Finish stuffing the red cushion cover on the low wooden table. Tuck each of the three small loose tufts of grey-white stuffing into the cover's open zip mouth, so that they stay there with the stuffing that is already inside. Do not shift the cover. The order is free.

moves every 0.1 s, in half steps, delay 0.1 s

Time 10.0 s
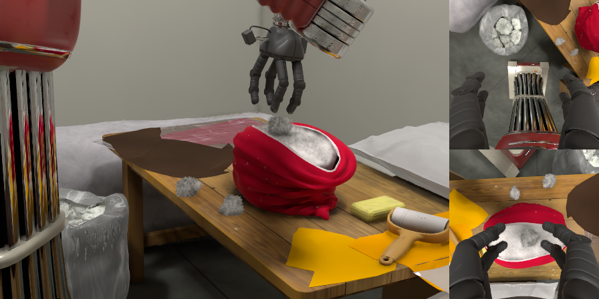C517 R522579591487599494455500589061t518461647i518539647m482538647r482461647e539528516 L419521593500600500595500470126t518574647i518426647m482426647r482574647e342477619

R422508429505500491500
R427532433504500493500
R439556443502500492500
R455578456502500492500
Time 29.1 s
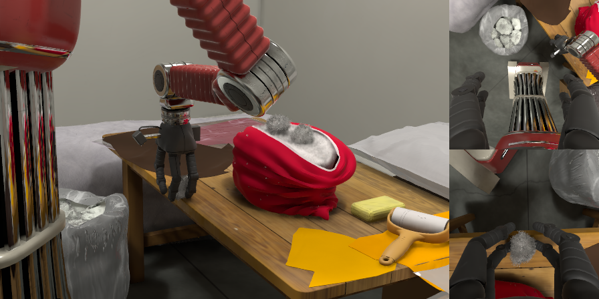C517 R475628595500600500455500589025t518480647i518521647m482521647r482479647e512553523 L419521593500600500595500470126t518574647i518426647m482426647r482574647e342477619

Rt500513495i500481493m500480493r500519493
Rt500513495i500482493m500481493r500518493
Rt500509497i500488495r500513495
Rt500492504i500511505m500510504r500492504
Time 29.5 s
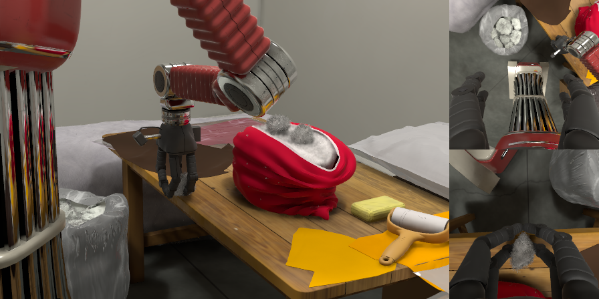C517 R475628595500600500455500590000t518492643i518505642m482508643r482491643e512553523 L419521593500600500595500470126t518574647i518426647m482426647r482574647e342477619

Rm500512505r500490505
Rm500512504r500490504
Rr500494502
hold
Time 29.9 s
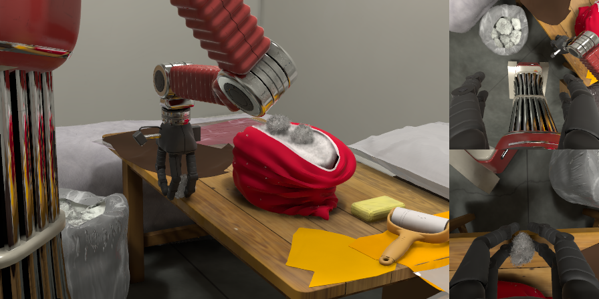C517 R475628595500600500455500590013t518485646i518514646m482516647r482484647e512553523 L419521593500600500595500470126t518574647i518426647m482426647r482574647e342477619

hold
R500488500m500502501
R500474500r500498501
R506454502m500498499r500502499
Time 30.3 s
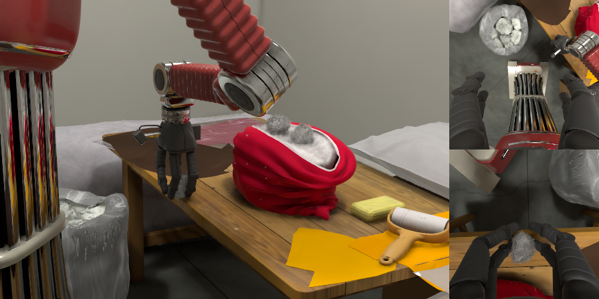C517 R475627595500600500455500590015t518484647i518515646m482520648r482481648e512553523 L419521593500600500595500470126t518574647i518426647m482426647r482574647e342477619

R513438504497500501500m500496499r500503499
R519418506497500503500m500496499r500503499
R525404508498500506500
R530396510498500506500e538462512
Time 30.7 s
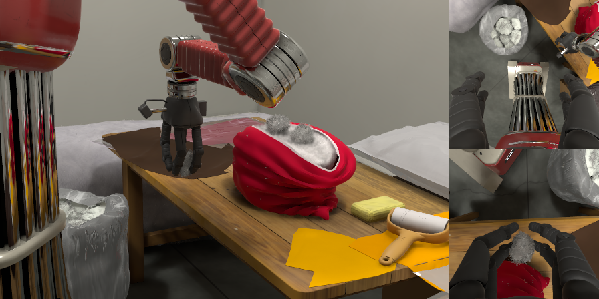C517 R478612596498600499455500590015t518484647i518515646m482517647r482483647e517549524 L419521593500600500595500470126t518574647i518426647m482426647r482574647e342477619

R536398512496500505500
R546406515496500505500
R557416518496500505500
R572428523496500507500
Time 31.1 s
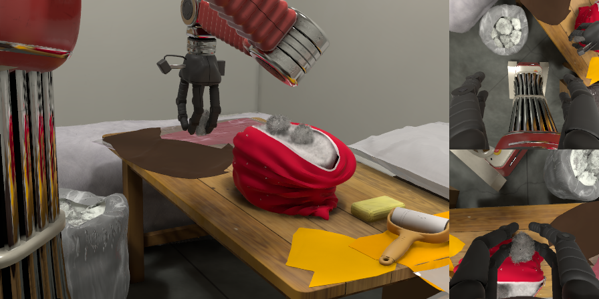C517 R487591599494600498456500590015t518484647i518515646m482517647r482483647e525541526 L419521593500600500595500470126t518574647i518426647m482426647r482574647e342477619

R584440527496500507500
R590460529496500507500
R597474531496500507500
R593486530498500508500
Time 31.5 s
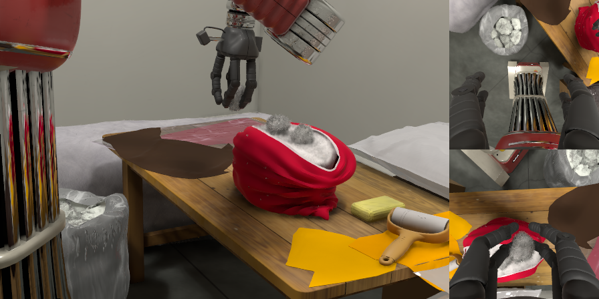C517 R505581605489599494455500590015t518484647i518515646m482517647r482483647e530533529 L419521593500600500595500470126t518574647i518426647m482426647r482574647e342477619

R584492527498500506500
R559498519
R536498512499500502500
R515498505
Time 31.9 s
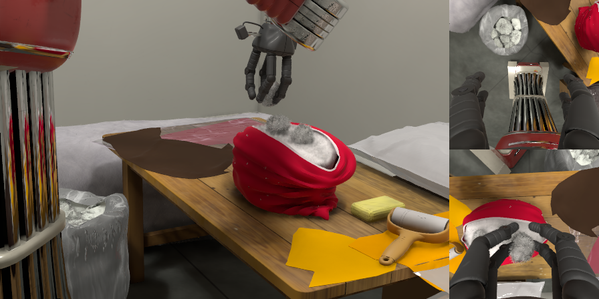C517 R521580610485599492455500590015t518484647i518515646m482517647r482483647e532528532 L419521593500600500595500470126t518574647i518426647m482426647r482574647e342477619

hold
hold
R501510498
R501524498
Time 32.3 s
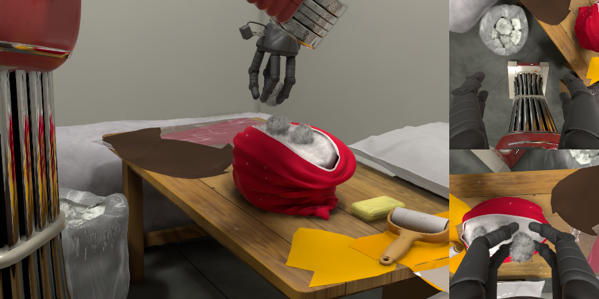C517 R522580611484598492455500590015t518484647i518515646m482517647r482483647e532527533 L419521593500600500595500470126t518574647i518426647m482426647r482574647e342477619

R498542499
R500552500
R501546498
R501534498t500498500i500502500m500501500r500499500
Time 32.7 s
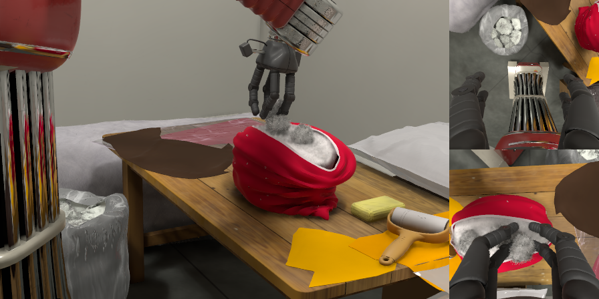C517 R522590611484598492455500590015t518484647i518515646m482517647r482483647e530530533 L419521593500600500595500470126t518574647i518426647m482426647r482574647e342477619

R498524499t500495500i500506500m500504500r500496500
R498518499t500492500i500509500m500508500r500492500
R501510498t500490500i500511500m500510500r500490500
Rt500491500i500510500m500511500r500489500
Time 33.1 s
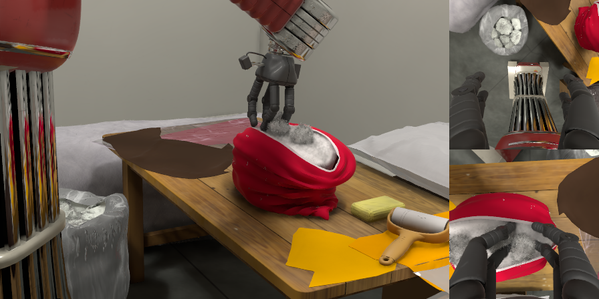C517 R522596610484598492455500589028t518478647i518522646m482521647r482479647e528532533 L419521593500600500595500470126t518574647i518426647m482426647r482574647e342477619

Rt500494500m500510499r500490499
Rm500508499r500492499
Ri500501500
R500494500t500498500i500502500r500495500
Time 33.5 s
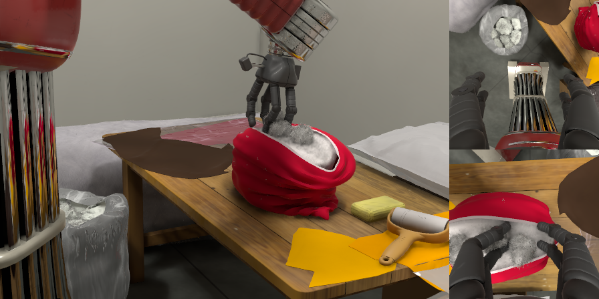C517 R522596610484598492455500590043t518471647i518530647m482532646r482468646e528532533 L419521593500600500595500470126t518574647i518426647m482426647r482574647e342477619

R500486500t500495500i500504500m500502500r500494500
R500478500t500496500m500501501r500494501
R501470498r500498501
R499462497t500498500i500503500m500502500
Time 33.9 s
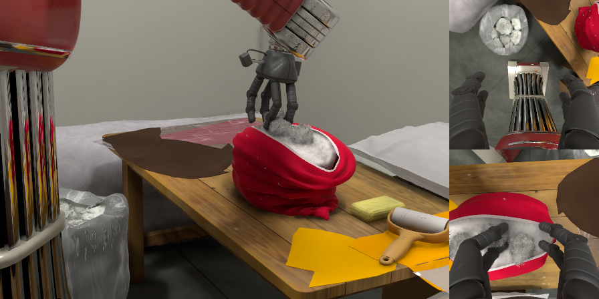C517 R523593611484598492456500590051t518467647i518533646m482534646r482462646e529532533 L419521593500600500595500470126t518574647i518426647m482426647r482574647e342477619

R498446499t500495500i500506500m500505500r500499500
R499432496t500491500i500509500m500508500r500495500
R500418487501500498500t500489500i500511500m500510500r500491500
R497408476501500496500t500489500i500511500m500511500r500489500
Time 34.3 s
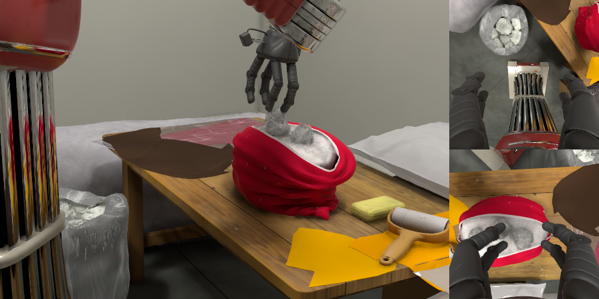C517 R522581610485599493455500590064t518460647i518540647m482540647r482460647e531529533 L419521593500600500595500470126t518574647i518426647m482426647r482574647e342477619

R496410459505500491500t500489500i500511500m500512500r500489500e543460463
R496422446507500483500i500508500r500492500e553450448
R496436440507500483500e549446444
R492450445506500487500e536458453
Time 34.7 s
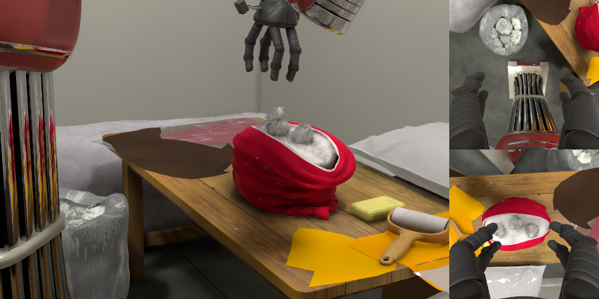C517 R522563601494600497456500590088t518448647i518552647m482552647r482448647e540521525 L419521593500600500595500470126t518574647i518426647m482426647r482574647e342477619

R494464458505500491500
R497480476
R499488489501500498500
hold
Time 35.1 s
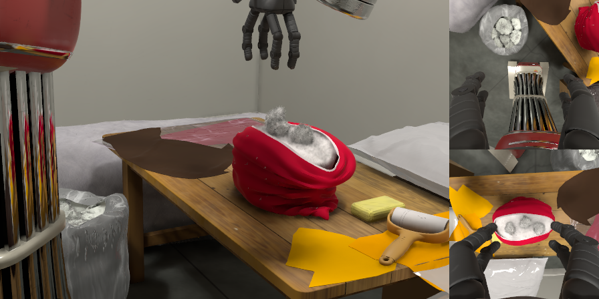C517 R521557594500600500456500590090t518447647i518553647m482553647r482447647e545514517 L419521593500600500595500470126t518574647i518426647m482426647r482574647e342477619

hold
hold
hold
hold
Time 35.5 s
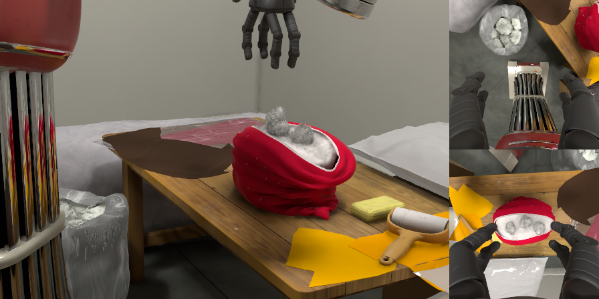C517 R521557593500600500456500590090t518447647i518553647m482553647r482447647e546514517 L419521593500600500595500470126t518574647i518426647m482426647r482574647e342477619

hold
hold
hold
hold
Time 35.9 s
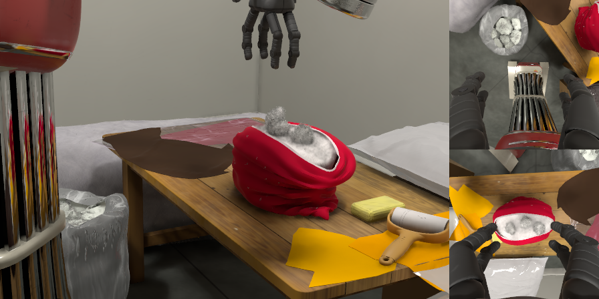C517 R521557593500600500456500590090t518447647i518553647m482553647r482447647e546514517 L419521593500600500595500470126t518574647i518426647m482426647r482574647e342477619

hold
hold
hold
hold
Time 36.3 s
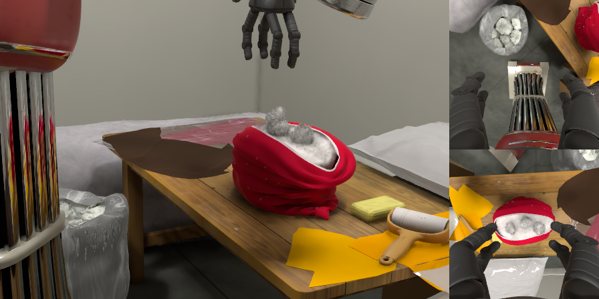C517 R521557593500600500456500590090t518447647i518553647m482553647r482447647e546514517 L419521593500600500595500470126t518574647i518426647m482426647r482574647e342477619

done
